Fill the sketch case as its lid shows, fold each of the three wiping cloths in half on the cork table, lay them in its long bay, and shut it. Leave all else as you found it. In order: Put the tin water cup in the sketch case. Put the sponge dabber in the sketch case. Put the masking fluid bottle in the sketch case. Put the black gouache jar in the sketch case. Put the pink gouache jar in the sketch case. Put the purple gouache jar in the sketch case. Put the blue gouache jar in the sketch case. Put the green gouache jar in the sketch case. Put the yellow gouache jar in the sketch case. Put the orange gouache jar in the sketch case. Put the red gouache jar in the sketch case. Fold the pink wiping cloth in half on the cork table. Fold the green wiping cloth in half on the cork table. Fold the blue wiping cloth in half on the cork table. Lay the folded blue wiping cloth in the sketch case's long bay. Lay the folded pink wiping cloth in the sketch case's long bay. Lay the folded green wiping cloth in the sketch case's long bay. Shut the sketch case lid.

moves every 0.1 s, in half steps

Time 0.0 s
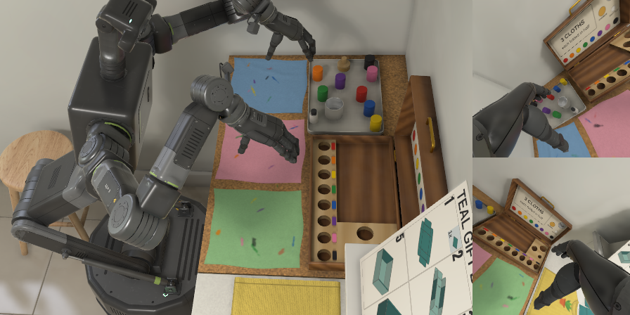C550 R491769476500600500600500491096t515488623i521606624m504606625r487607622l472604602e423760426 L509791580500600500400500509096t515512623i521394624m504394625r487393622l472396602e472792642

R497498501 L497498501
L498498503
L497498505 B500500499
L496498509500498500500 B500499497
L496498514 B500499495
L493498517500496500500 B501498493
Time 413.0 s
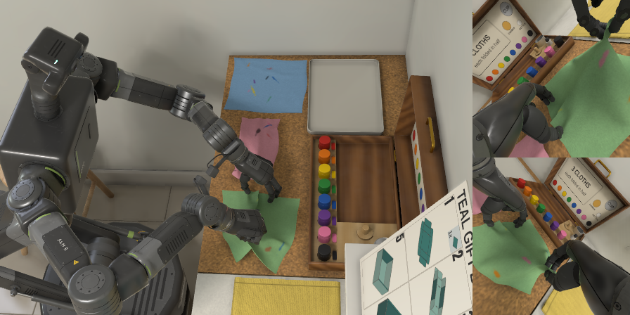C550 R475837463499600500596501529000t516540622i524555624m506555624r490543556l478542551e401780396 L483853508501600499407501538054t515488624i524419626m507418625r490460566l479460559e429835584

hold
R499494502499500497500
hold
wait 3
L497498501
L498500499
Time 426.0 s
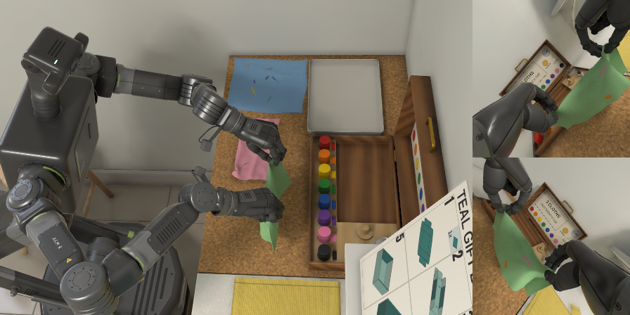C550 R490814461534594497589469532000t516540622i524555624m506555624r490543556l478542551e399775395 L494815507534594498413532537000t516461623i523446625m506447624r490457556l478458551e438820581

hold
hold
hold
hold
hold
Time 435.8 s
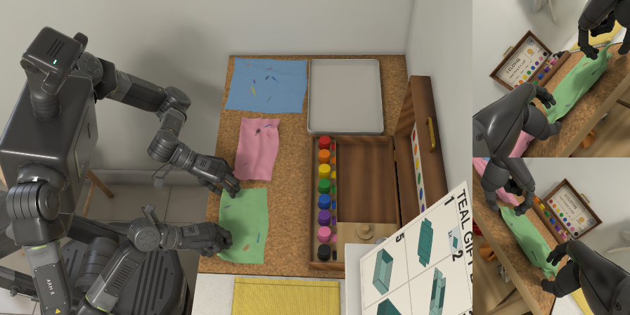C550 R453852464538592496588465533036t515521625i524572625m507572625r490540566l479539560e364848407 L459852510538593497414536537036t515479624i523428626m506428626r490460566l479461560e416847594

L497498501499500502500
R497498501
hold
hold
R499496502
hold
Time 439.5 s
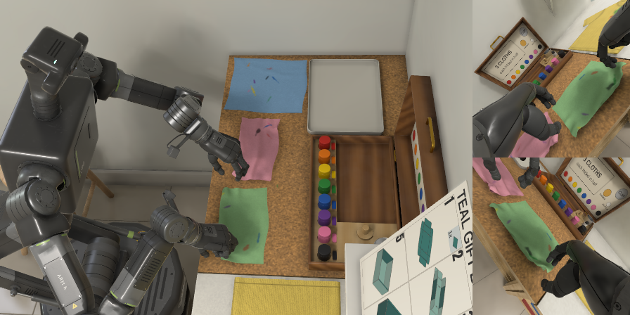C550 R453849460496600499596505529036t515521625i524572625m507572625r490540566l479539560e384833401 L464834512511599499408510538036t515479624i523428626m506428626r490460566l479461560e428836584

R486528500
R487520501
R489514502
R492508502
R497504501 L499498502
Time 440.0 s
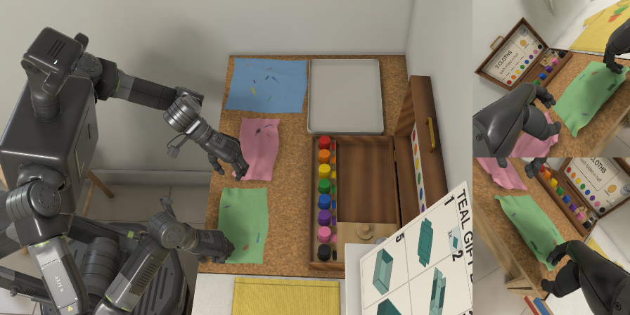C550 R450854460495600499595505529036t515521625i524572626m507572625r490540566l479539560e380835400 L464834512511599499408510538036t515479624i523428626m506428626r490460566l479461560e428836584

hold
hold
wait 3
R497500501
hold
hold
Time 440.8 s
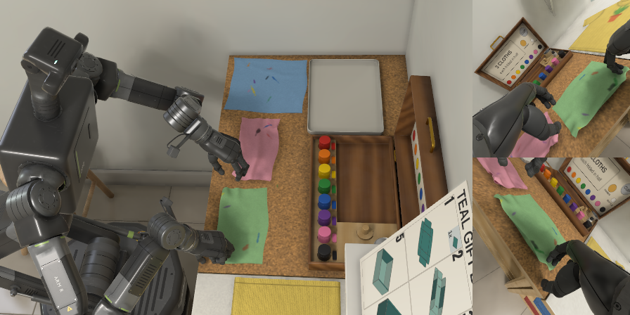C550 R451855459495600499595505529036t515521625i524572625m507572625r490540566l479539560e380835400 L464834512511599499408510538036t515479624i523428626m506428626r490460566l479461560e429836584

R499500502
hold
R499502502
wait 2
R499494502
R499490502
R501480503
R501470503500502500500
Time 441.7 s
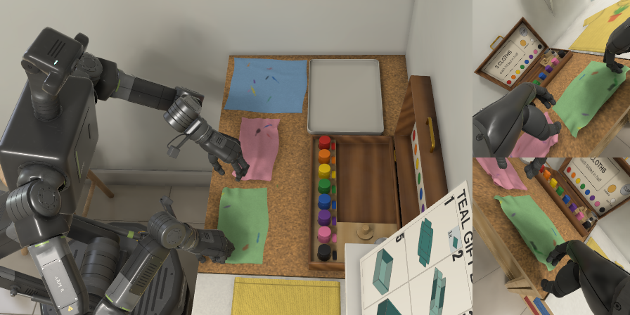C550 R451853460495600499595505529036t515521625i524572625m507572625r490540566l479539560e381835400 L464834512511599499408510538036t515479624i523428626m506428626r490460566l479461560e428836584

R506460506
R510454507499504497500
R515448510499506494500
R518446509498508492500
R521448511499508490500
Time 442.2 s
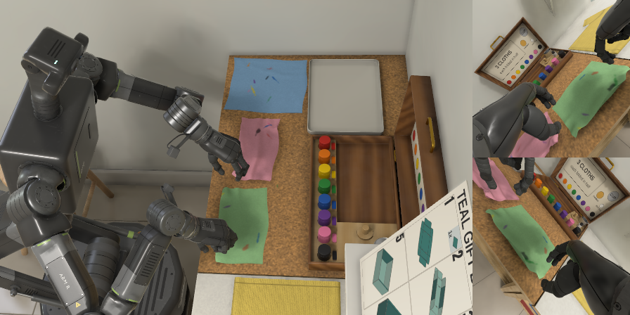C550 R454842461499600499597502525036t515521625i524572625m507572625r490540566l479539560e388832402 L464834512511599499408510538036t515479624i523428626m506428626r490460566l479461560e429836584

R521452511500508488500e533496519
R518458512501508491500e530496517
R515462510501508491500e524484506
R512470508e519476496
R508478505501504496500e513476492
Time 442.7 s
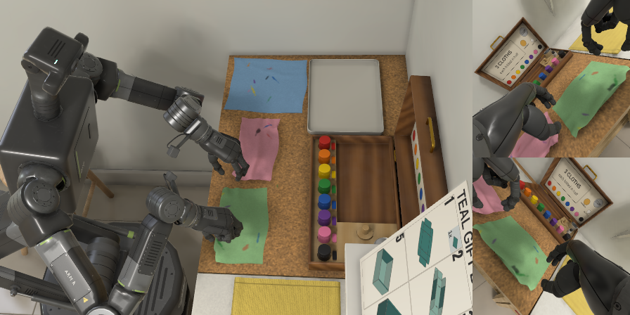C550 R459834463505600499598495519036t515521625i524572625m507572625r490540566l479539560e394829404 L464834512511599499408510538036t515479624i523428626m506428626r490460566l479461560e428836584

R505488503
hold
hold
hold
B501500504
B504499514
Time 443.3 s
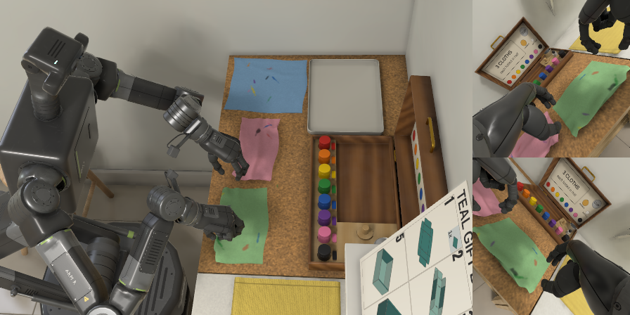C550 R460833464506600500598494519036t515521625i524572625m507572625r490540566l479539560e396827403 L464833513511599499408510537036t515479624i523428626m506428626r490460566l479461560e428836584

B509498530
B514498545
B518497559
B521497567
B523497574
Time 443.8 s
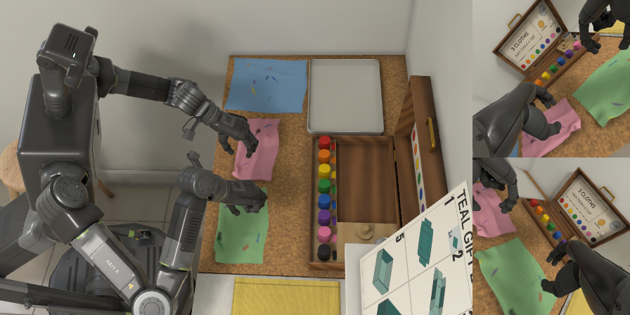C550 R477833485506600501593494537036t515521625i524572625m507572625r490540566l479539560e421827412 L471834534511599502402510519036t515479624i523428626m506428626r490460566l479461560e423836596

B523497574
R496496502 B522497572
B520497566
B517498556
B512498542
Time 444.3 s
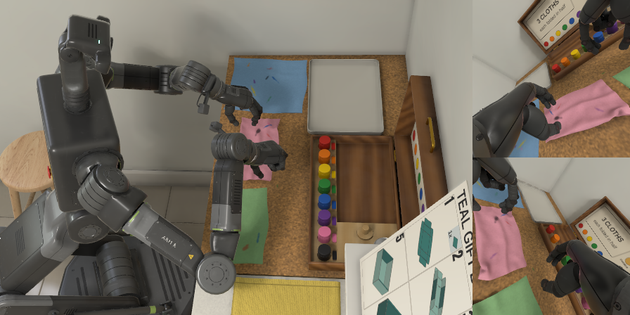C550 R491833515505600502581495558036t515521625i524572625m507572625r490540566l479539560e455827433 L474834562510599504401510496036t515479624i523428626m506428626r490460566l479461560e413836612

B508499527
hold
hold
hold
hold
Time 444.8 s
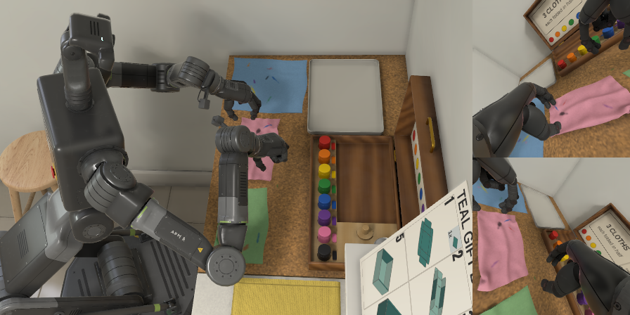C550 R492833520506600502580494560036t515521625i524572625m507572625r490540566l479539560e461827438 L474833566510599504401510493036t515479624i523428626m506428626r490460566l479461560e410836614

hold
hold
hold
hold
R497498508t500494500i500506500m500506500 L500498507t500506500i500494500m500494500
R496498517t500493500i500507500m500507500 L501498517t500507500i500493500m500493500
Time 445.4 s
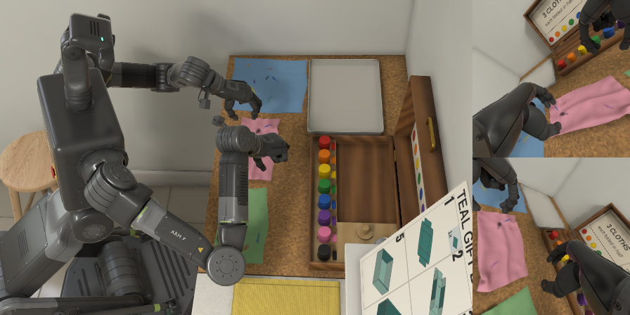C550 R492833520505600502580494560041t515519625i524575626m507575625r490540566l479539560e461827438 L474834566510599504401510493041t515481624i523425626m506425626r490460566l479461560e410836615

R495498533500502500500 L505498532502502501500
R495498544 L508500543
R494498561502504501500 L513500556502502501500
R492500571501504503500e528488559 L514500569501502503500
R490500584501504503500e529484572 L517498583
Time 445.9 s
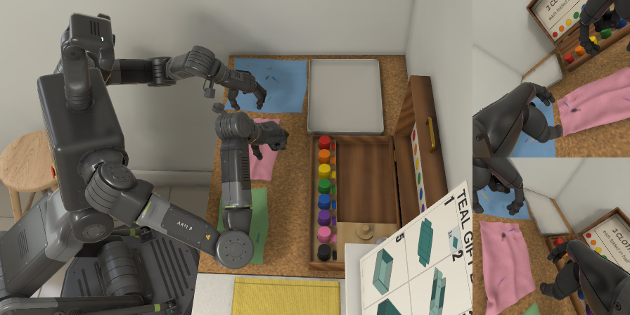C550 R491833533504600502581495558050t515514625i524579626m507579625r490540566l479539560e465827448 L477834578508600505400509495050t515485624i523421626m506421626r490460566l479461560e406835621

R491500594502504501500e532476579 L521498592503504502500
R489500600502506501500e528476585 L522498598503504502500
R490500603502506501500e526466584 L524498599503504502500
R490498603502506501500e521464585 L524498602503504502500
R489500600502504501500 L524500599503504502500
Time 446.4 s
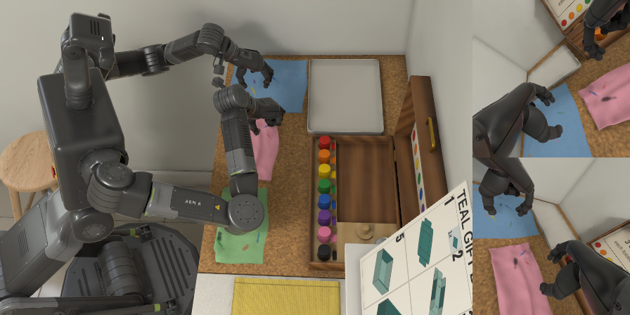C550 R489834557503600503584496555050t515514625i524579626m507579625r490540566l479539560e472820468 L483834602506600508400506499050t515485624i523421626m506421626r490460566l479461560e400831630

R490500599503506502500e508472586 L524500599503504502500
R490502599503506502500e503468586 L523498596503502502500
R492506600503506502500e501458582 L523498596503502502500
R493512598503506502500e500448577 L523502596503504502500
R497518596505506503500e495454573 L524512595504504501500
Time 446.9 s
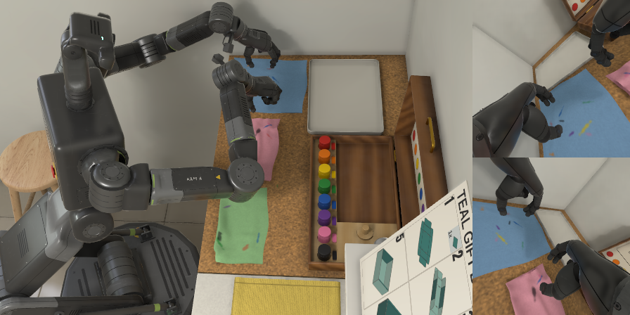C550 R487836581500600504586498551050t515514625i524579626m507579625r490540566l479539560e473811488 L489835625504599510400504502050t515485624i523421626m506421626r490460566l479461560e396826636

R499526593506508502500e488464573 L522522594504504501500
R501534587506508502500e482476572 L522536584506504499500
R502538580506508502500 L520542575506506499500
R502544563506506502500 L514550555506504499500
R499548545e479510539 L509552537
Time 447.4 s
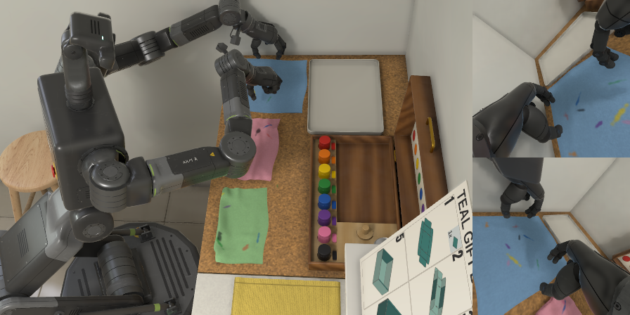C550 R488845600499600508589497546050t515514625i524579626m507579625r490540566l479539560e469806505 L494845644504599513400503505050t515485624i523421626m506421626r490460566l479461560e395824637

R499546523504502501500e490502520 L503548517503502499500
R501538510e496492509 L501540506
R501524503e499488504 L500526500
R498514499e501490503 L498514499
R498504499e501494503 L498504499
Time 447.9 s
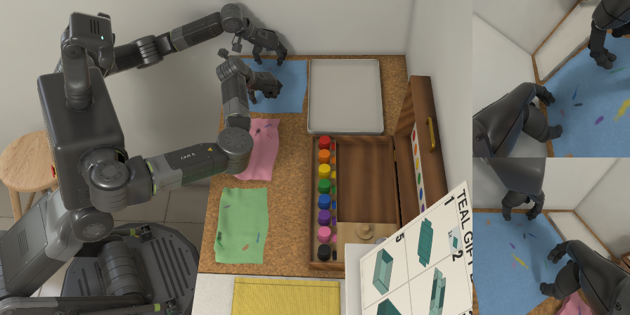C550 R488853603499600509589497545050t515514625i524579626m507579625r490540566l479539560e468805507 L494853645504599513400503506050t515485624i523421626m506421626r490460566l479461560e394827636

hold
R499498497 L499496497
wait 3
L499498497
R501498496 L499498494
hold
R499498494 L499496494
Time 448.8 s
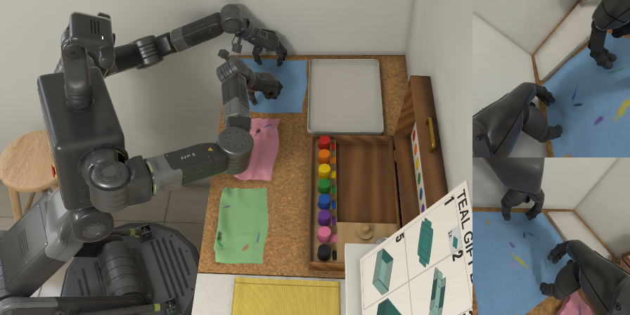C550 R488853603499600509589497545050t515514625i524579626m507579625r490540566l479539560e468805507 L494853645504599513400504506050t515485624i523421626m506421626r490460566l479461560e394827636

hold
hold
hold
R498500499 L499500497
R498506499 L500506500
R498512499 L500512500
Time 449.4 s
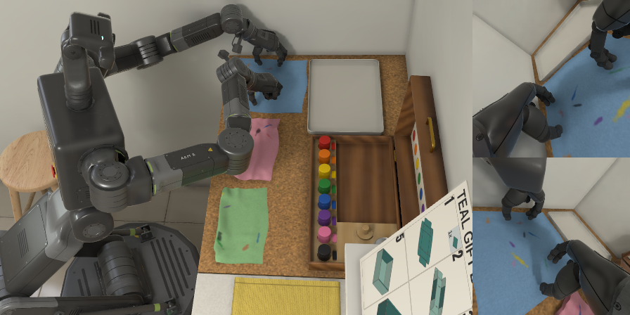C550 R488853603499600509589497545050t515514625i524579626m507579625r490540566l479539560e468805507 L494853645504599513400504506050t515485624i523421626m506421626r490460566l479461560e394828636

R499514497 L500514500
R498514499 L498514499
R499514497 L498516499
R499514497 L498518499
L498516499
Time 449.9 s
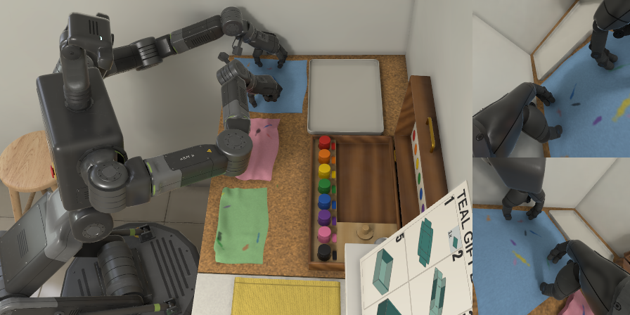C550 R488856603499600510589497545049t515515624i524579626m507579625r490540566l479539560e468806507 L495855645505599514400504506050t514485624i523421626m506421626r490460566l479461560e394828636

R501510498 L499514502t502500501
Rt501499500 L499512502
R501508498
L498510499t502500500i501499499
R499506497
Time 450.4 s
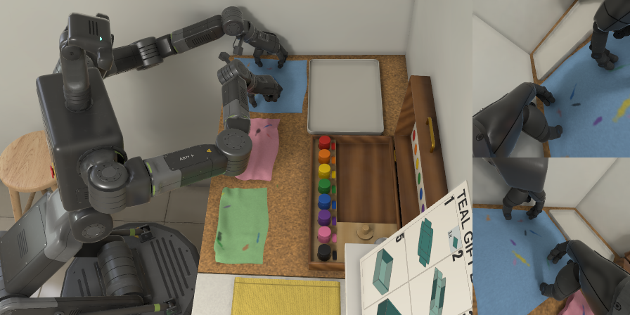C550 R488856603498600509589498545050t515514624i524579626m507579625r490540566l479539560e467806507 L495855645504599514400503506050t514486624i524421625m506421626r490460566l479461560e395828636

hold
Lt503500501
Rm499501501
L496510499t503499501
Rt501502501i500497500m500498501 L496510499t502497500i499502500m500503499
R502506497t501505500i500495500m500495500 L498510499t501495500i499505501m500505500
R503506495i500495500 L501508498m500505500
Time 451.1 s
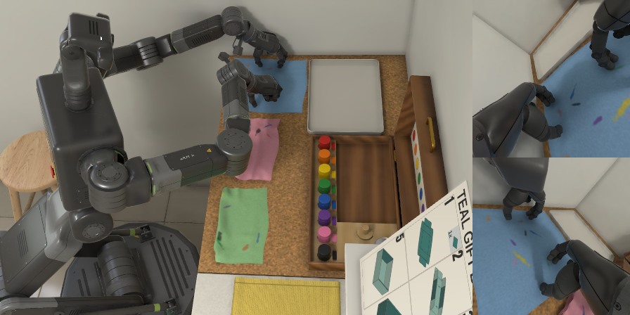C550 R488855603498600509589497545048t515514624i524577626m506578626r490540566l479539560e468806507 L495855645504599514400503506048t514485625i524422625m506423625r490460566l479461560e394828636

R504506493i500496500m500494500 L504508498t501495500i500505500m500505500
R507506493t500504500m500498500 L506508499i500504500m500503500
R507506493t500512499i500495499m500495499r500500498l500500498 L506508499
R508506491t501519497i499492498m499492497r500500497 L506508499t501495500m500501500
R508506491t500522496i499492498m499491497l501500497 L507506497t501487498i500505499m500505499r500500498l500500498
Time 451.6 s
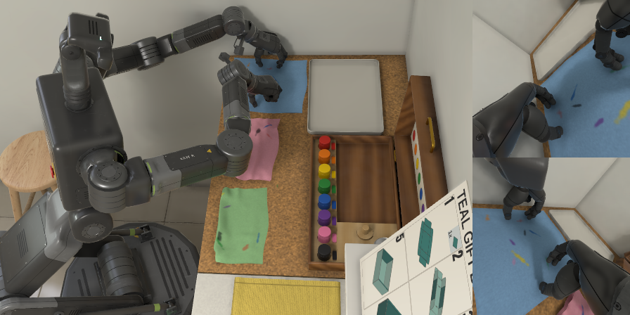C550 R488856602498600509589497545038t517517624i523569625m506571625r490540564l478539558e468806506 L495855645504599513400503506045t514488625i523428626m506428625r490460566l479461560e396828635

R510506492t500520496i499493499m500493498r500500497 L507508497t502479496i499508498m500508497r500500497
Rt498496501i501506501m501504502r500500502l500500502 Lt502476496i499508498m500508497l501500497
R499498497500500500500t497488503i501508502r500500502l500500502 L499498497500500500500i499507499m500506499r500500497
Rt497485503m500508503r500501503 L496496499t501489498i500507499m500505500r500500497l501499497
Rt497486502m500507502r500500502l500500501 Lt500494499i500508499m500505500
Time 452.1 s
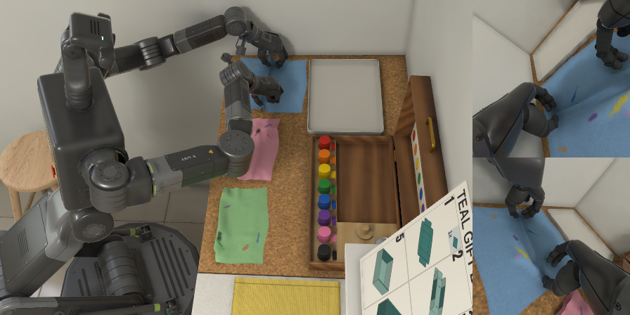C550 R490856602498600509589498545029t516527624i524572625m507570625r490540565l479539559e468806506 L497856645504599513400503506013t516465621i522437624m506438623r490460562l479461556e396828635

Rt497487502m500506502 Lt500495499i500506499m500505499r500500497l500500498
Lt500496499i500505499m500505499r500500497l500500498
Rt498491501m500504501 Lt499511504i501493502m500494503r500500499l500500499
Lt499518504i501486502m500486503r500500505l500501505
Rm500502500 Li501486502m500486502l500501505
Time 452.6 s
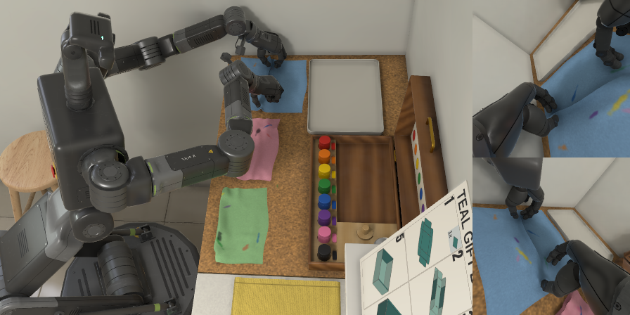C550 R490855602498600509589497545039t515520625i524572626m506575626r490540566l478539560e468806506 L496855645504599513400503506018t515469623i523436625m506436625r490460560l479460555e396828635

Rt499493500m500501500
Rt499494500m500500499 Lt500504500i500495500m500497500r500500502l500500502
Rm500499500 Lt500503500i500497500r500500502
Rm500499500 Li500497501
Rt499495500m500498500 Lt500503501i500499501
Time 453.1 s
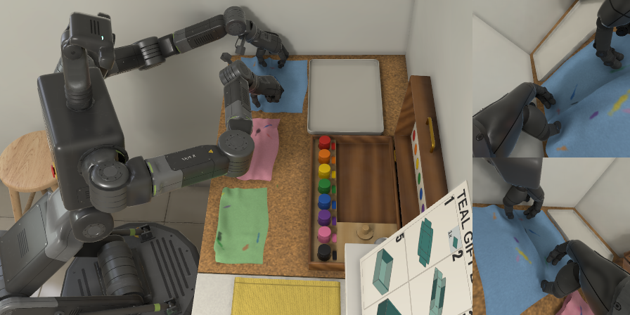C550 R490855602498600509589498545039t515519625i524572626m506575626r490540566l478539560e468806506 L496855645504599513400503506036t515478624i524427625m506428625r490460566l479461559e396828635

Li500501500
Rt499496500m500497499 Lt500500501
hold
Rt499497501 Lt500499500
hold
Rt500497501m500501501
hold
Lt500500499
Rt500497500
hold
Lt501499500
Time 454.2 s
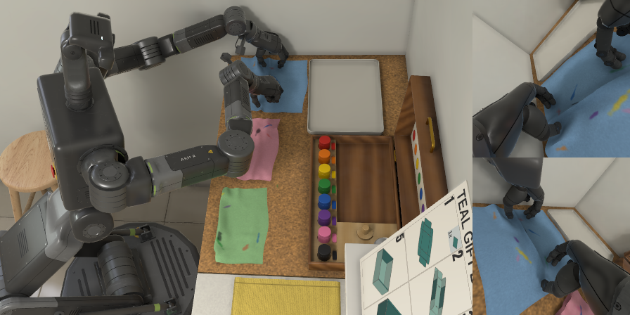C550 R489855602498600509589498545038t515520624i524572626m506572625r490540566l478539560e468806506 L496855645504599513400503506036t515479624i524428625m506428625r490460566l479461560e396827635

R498504499t500498500
hold
R497506498m500500499
Rt500499500
R498504496
R499504497
Rt501499501m500500501 L499498497
hold
hold
Rt501500500
Rm500501500 Lt501499500
Lt501499501
hold
Rt501501500
hold
hold
R499506497t502501500
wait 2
R499504497 Lt501499499
hold
Lt501500499
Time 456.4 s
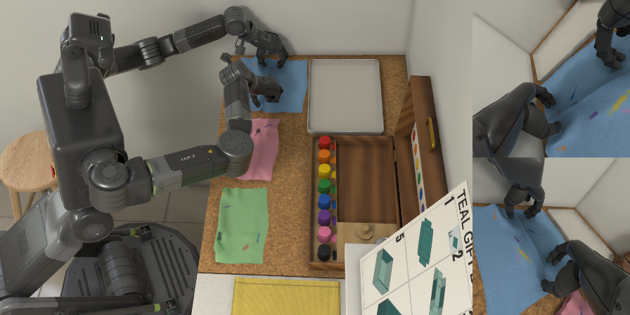C550 R489856602498600509589498545037t515521624i524572626m506572625r490540566l478539560e468806506 L496855645503599513400503506036t515479624i524428625m506428625r490460566l479461560e396827635

Rt502502500
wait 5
Rt502502501 Lt500499501i500500501
hold
R499506497
hold
R498506499t502502500
R498504499 Lt501500500
Rt502502499 Li500500499
hold
Lt500500499
R499504497
Lt500501499
hold
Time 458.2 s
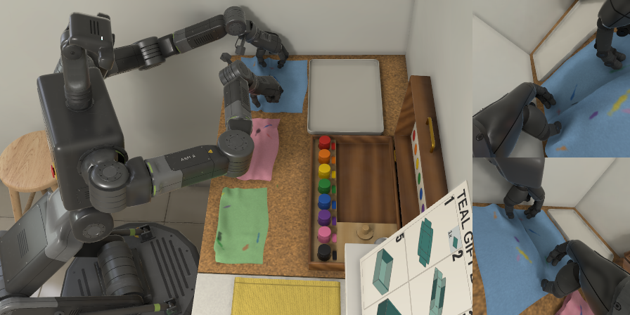C550 R489856602498600509589498545037t515521624i524572626m506573625r490540566l478539560e468806506 L496855645504599513400503506036t515479624i523428625m506428625r490460566l479461560e396827635

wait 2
Rm500499500 Lt500500501
Li500499501
R501506498
R503506495
R504504493
R507506493t502503500
R507506493 Li500500499
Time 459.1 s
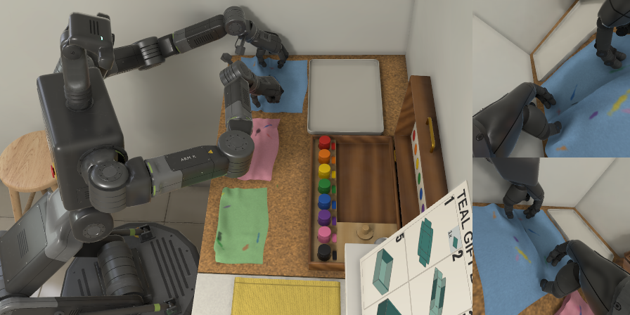C550 R490856601498600509589498545037t517520624i524572626m506571625r490540566l478539560e469806505 L496855645504599513400503506036t515478625i524427626m506428625r490460566l479461560e396827635

R508504491t501504500
Rt500505500
R506506494t498505500m500501501
hold
Rt496506499
Rm499502500
Rt495506499
Rt495506499
Rm500502501 L501500498502500501500t499501499
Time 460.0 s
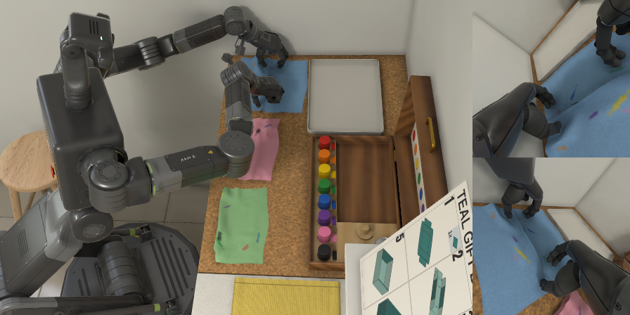C550 R490856601497600509589498545037t517520625i524572626m506572625r490540566l478539560e469806505 L496855645504599513400503506036t515478625i524428625m506428625r490460566l479461560e396827635

R502504494t495507499 L501500498501500506500
R501504496498500499500t494507499m501502501 L501500498501498513500
R502502497498500503500t495506498 L501500498500498514500
R502502497495500508500t496503498 L501502498500498514500t500500501i500500501
R502500497494498513500t497501499m500502500 L500504500501498510500
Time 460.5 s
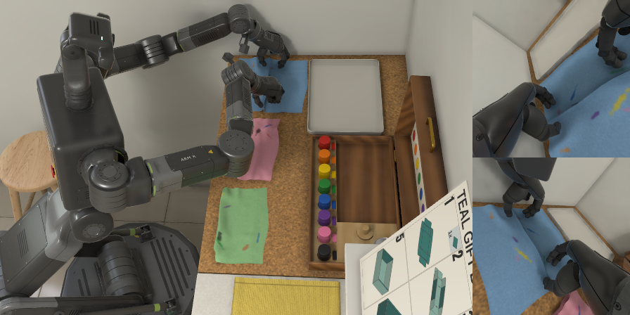C550 R490855601495600508589501545031t512527623i524572626m507572625r490540566l478539560e468805506 L497855645496599514400495505036t514479624i523428625m506428625r490460566l479461560e400825634

R501500498492498512500t501497501
R501502498t503495502 Li501499501
R499504497498500503500m500502501
hold
Rt501499500
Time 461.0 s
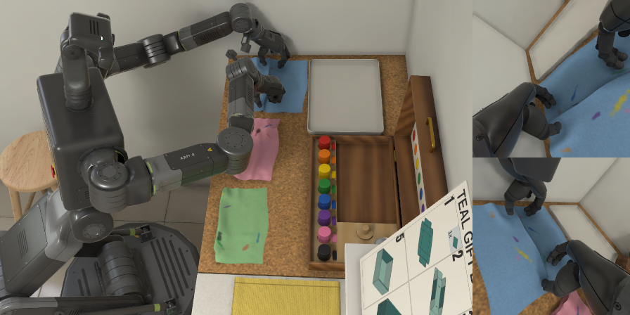C550 R490855601490599505589506546036t514522625i524572626m506572624r490540566l478539560e468805507 L497855645494599514400494505036t514479625i524429626m506428625r490460566l479461560e401824633

Rm500502502
Li500498500
hold
R497504498 L494508498
R492504497m500503502 L493506500
R489504498 L490506501
R488504497 L488506500
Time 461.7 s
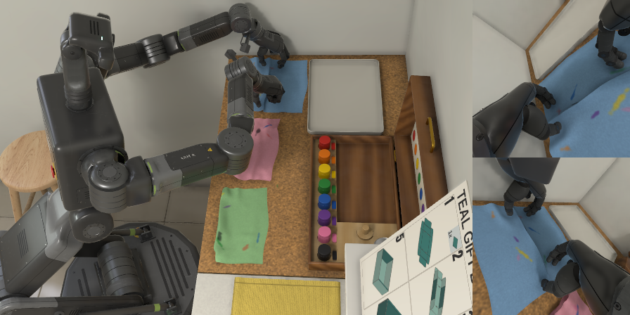C550 R490855601491599505589506546037t515521625i524572626m506574626r490540566l478539560e468805507 L496855645494599514400494505037t514479625i524426625m506428625r490460566l479461560e400824634

R487506498 L488506500
R486504500m500500501 L488506500
R486504500 L487506501i501503500
R483504501m501497500 L487506501
R484504499m501496500 L486508500i500506500
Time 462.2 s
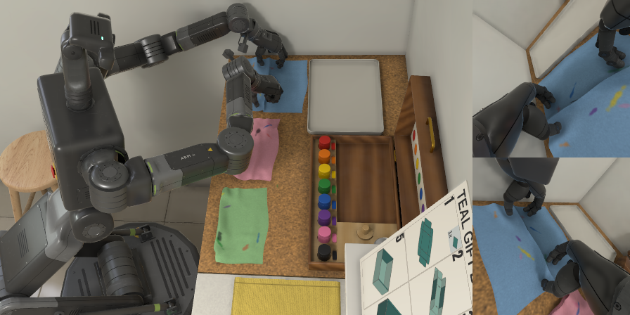C550 R488855601491599505589506545038t515521625i524572626m506576626r490540566l478539560e468804507 L495855645495599514400494504040t514479625i524421626m506428625r490460566l479461560e399825635

R484504499m501495499 L486506500i500508499
R486502500m501495499 L486506500i499510499
R486502500m501495499 L486506500i499512498
Rm500495499 Li499511499
R492502497 Li499509499
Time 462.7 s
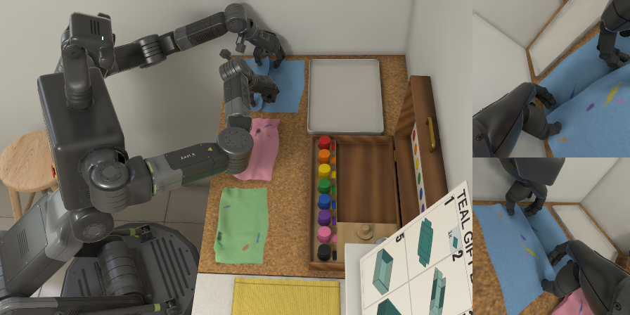C550 R486855601490599505589507546036t515521624i524572626m507572625r490540566l478539560e468805507 L493855645494599514400494504036t514479625i524429625m506428625r490460566l479461560e397826636

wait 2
Rm500499500
Li500504499
hold
Rt500504500i500496500m500496500 Lt501495500i500502500m500503501
Rt500510500i500490500m500491500 Lt501490499i500499500m500509500
R499500497500500500500t500504500i500498500m500499500e502490501 Lt501496499i500501500m500501500
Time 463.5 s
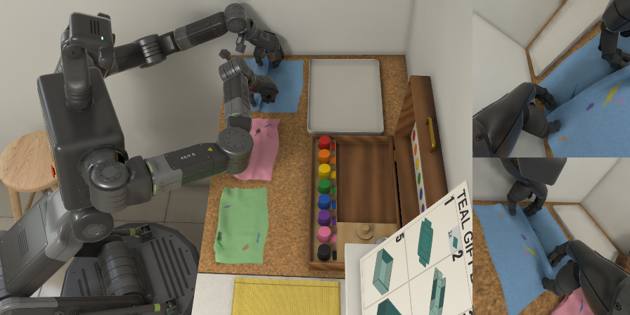C550 R485855601490599505589507546025t515527625i524566626m507568625r490540566l478539560e468805507 L493855645494599514400493504027t515473624i524430625m506433626r490460566l479461560e397826635

R501502496501500498500i500498500m500499500e504484501 L496504499501502498500t500493499i500505500m500502499r500500498l500500499
Rt500503500i500496500m499500500e503484499 Lt500491498i499508499m500502498r500500497l501500497
R501500496501502498500t500503499i500496499m499499500 Lt501490498m500505499
R501500496501502498500t500501500i500498500m500501501 L496506499500500500500i499508498m500504499r500500497l501499497
Rt500503500i500498500m500496501 L497504498501500498500t500496499i500506499m500503500r500500497l501500497
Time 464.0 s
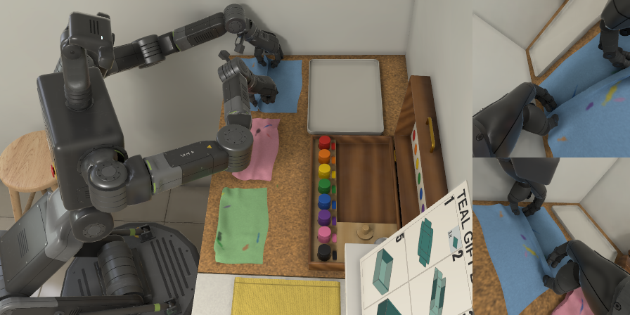C550 R485855601492599506589505545021t515529624i524564625m506567625r490540566l478539560e468802507 L493855645496599514400495505012t516463622i523435624m506437624r490460562l479461556e396826636

R501500496502500497500 L497504498501500498500t500497499
R501500496m500496500 L496502499501500498500m500502500r500500497l500500498
Ri500498499m500499499 Lt500498500i500505500m500502500r500500497l500500498
R501500496499502497500t501506499i499496499m500496499r500500499l500500499 L496504499501500498500
R501500496t501510497i499494498m499495498r500500497l501500497 Lt500498500i499505499m500502500r499499498l500499498
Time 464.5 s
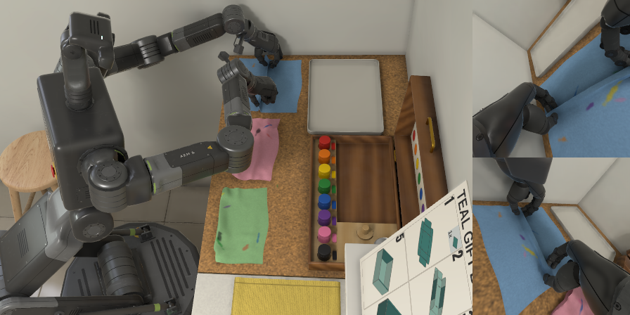C550 R486855601494600507589502545012t515534624i523560625m507564625r490540566l478539559e469802506 L493855646498599514400498505007t516460622i523438625m506439624r491460558l479461553e395827636

Rt501510497 L496504499501502498500t500497499i499506498m500503499
R499498497501500498500t500506498r500500497
Rt500501500r500500497l501500498 L496504499500500500500t500499500m500501500r500499499l500499499
Rt500498501i500500501m500501501l500500498 Li500503500
Rt500497501i500501501r500500497l500500498 Lr500499499l500499499
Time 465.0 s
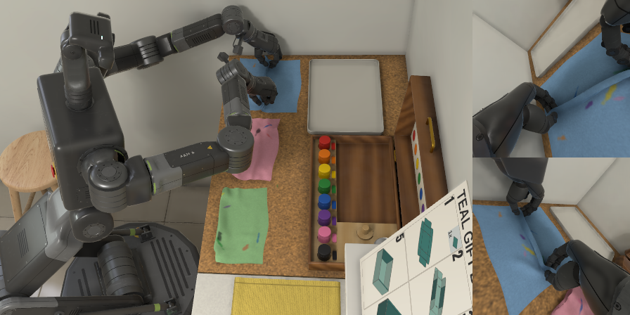C550 R486856601495600507589501545004t516540623i523557624m506560624r490540561l479539555e469802506 L493855646499599514400499505002t516458621i523441624m506441624r490459557l478459551e394827636

Rt499497501r500501498l500501498 L497502498t500501501r500499499
Rt499497501l500501499 Lt499503502i500502500r500498499
Rr500501501l500501500 Lt499504502i500501500m500499501r500499501l500500501
Rt500498501m500501501l500500502 Lr500500502l500501502
Rr500500503 Lt500502501r500501503l501501503
Rl500499502 Lr500501504l501501503
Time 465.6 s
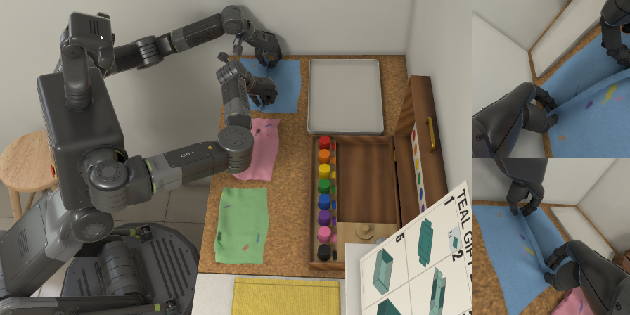C550 R486856601495600507589501545008t515536624i523557625m506561625r491541562l479540556e469802506 L493855646499599514400499505007t515463624i523441625m506440625r490458559l479459553e394827636

Rr500500502l500499502 Lt500502500l501501503
Rr499500502 Lt500501500r500501503l500501503
Rt500504499i500498500m500498500 Lt500496499i500504500m500502500
Rt501509497i500496499m500496499r500500498l501501498 Lt501491498i500506499m500504499r500500499l500499499
Rt501510497i500495499m500495499 Lt501491497m500505498r500500497l501499498
